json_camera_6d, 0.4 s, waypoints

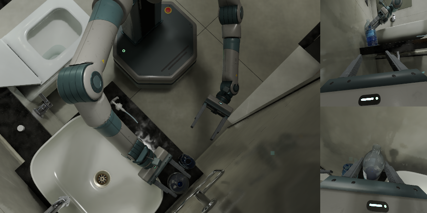R 76 296 1230, 67 60 45, -60 78 -14, 77. L 189 110 1434, -53 77 -36, -84 -54 9, 90. Camera 2257, 1 -18 -98
{"right": {"position": [0.076, 0.296, 1.230], "rotation": [0.436, 0.173, -0.883, -0.603, 0.785, -0.144], "gripper": 0.077}, "left": {"position": [0.189, 0.110, 1.434], "rotation": [0.122, -0.346, -0.930, -0.837, -0.539, 0.091], "gripper": 0.090}}

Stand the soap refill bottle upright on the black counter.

{"right": {"position": [0.076, 0.296, 1.229], "rotation": [0.437, 0.174, -0.882, -0.602, 0.785, -0.144], "gripper": 0.090}, "left": {"position": [0.189, 0.110, 1.434], "rotation": [0.122, -0.346, -0.930, -0.837, -0.539, 0.091], "gripper": 0.090}}
